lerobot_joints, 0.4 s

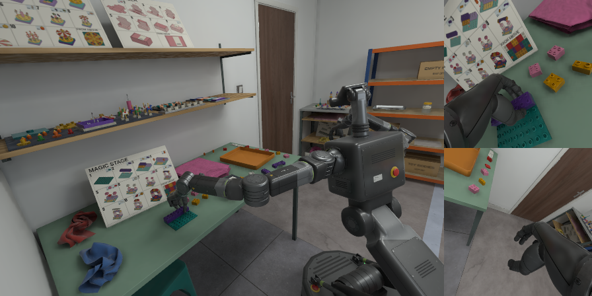R joints 66 69 -28 130 68 -96 47, 448 -302 133, 0 0 -100, 100 0 0, 44, tips 15 17 125, 24 76 125, 6 76 125, -10 40 66, -21 39 60. L joints 113 98 -102 57 102 -52 -18, 369 790 27, 3 -1 -100, -90 -44 -2, 25, tips 14 -25 124, 24 -65 126, 5 -66 125, -10 -42 56, -22 -42 51. Torso joints 151. Base. Camera -554 880 648, 88 -32 -34, -37 -92 -9
{"right_j1.pos": 66.4, "right_j2.pos": 68.5, "right_j3.pos": -27.6, "right_j4.pos": 130.3, "right_j5.pos": 68.2, "right_j6.pos": -96.4, "right_j7.pos": 47.4, "right_grip.pos": 46, "right_thumb_x.pos": 15.1, "right_thumb_y.pos": 17.1, "right_thumb_z.pos": 124.5, "right_index_x.pos": 23.7, "right_index_y.pos": 76.2, "right_index_z.pos": 125.3, "right_middle_x.pos": 5.8, "right_middle_y.pos": 76.1, "right_middle_z.pos": 125.1, "right_ring_x.pos": -9.9, "right_ring_y.pos": 40.0, "right_ring_z.pos": 66.0, "right_little_x.pos": -21.5, "right_little_y.pos": 38.6, "right_little_z.pos": 59.6, "left_j1.pos": 112.7, "left_j2.pos": 98.0, "left_j3.pos": -101.6, "left_j4.pos": 57.4, "left_j5.pos": 102.3, "left_j6.pos": -51.6, "left_j7.pos": -18.4, "left_grip.pos": 26, "left_thumb_x.pos": 14.1, "left_thumb_y.pos": -25.0, "left_thumb_z.pos": 123.8, "left_index_x.pos": 24.3, "left_index_y.pos": -64.9, "left_index_z.pos": 125.6, "left_middle_x.pos": 5.4, "left_middle_y.pos": -65.5, "left_middle_z.pos": 124.5, "left_ring_x.pos": -10.4, "left_ring_y.pos": -42.2, "left_ring_z.pos": 56.0, "left_little_x.pos": -21.9, "left_little_y.pos": -41.8, "left_little_z.pos": 51.3, "t1.pos": 150.6, "forward.pos": 0.0, "left.pos": 0.0, "turn_left.pos": 0.0}

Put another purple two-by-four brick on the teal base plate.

{"right_j1.pos": 66.8, "right_j2.pos": 68.3, "right_j3.pos": -27.6, "right_j4.pos": 130.2, "right_j5.pos": 68.3, "right_j6.pos": -96.7, "right_j7.pos": 47.4, "right_grip.pos": 46, "right_thumb_x.pos": 15.0, "right_thumb_y.pos": 17.3, "right_thumb_z.pos": 124.5, "right_index_x.pos": 23.2, "right_index_y.pos": 75.9, "right_index_z.pos": 125.3, "right_middle_x.pos": 5.8, "right_middle_y.pos": 75.8, "right_middle_z.pos": 125.1, "right_ring_x.pos": -10.0, "right_ring_y.pos": 40.0, "right_ring_z.pos": 66.0, "right_little_x.pos": -21.0, "right_little_y.pos": 39.1, "right_little_z.pos": 59.3, "left_j1.pos": 112.4, "left_j2.pos": 98.0, "left_j3.pos": -101.5, "left_j4.pos": 57.6, "left_j5.pos": 102.1, "left_j6.pos": -52.1, "left_j7.pos": -18.4, "left_grip.pos": 11, "left_thumb_x.pos": 18.6, "left_thumb_y.pos": -57.9, "left_thumb_z.pos": 111.3, "left_index_x.pos": 20.8, "left_index_y.pos": -47.4, "left_index_z.pos": 119.5, "left_middle_x.pos": 5.1, "left_middle_y.pos": -49.8, "left_middle_z.pos": 118.2, "left_ring_x.pos": -10.6, "left_ring_y.pos": -42.5, "left_ring_z.pos": 55.6, "left_little_x.pos": -21.2, "left_little_y.pos": -40.9, "left_little_z.pos": 52.1, "t1.pos": 149.8, "forward.pos": 0.0, "left.pos": -0.3, "turn_left.pos": 0.0}
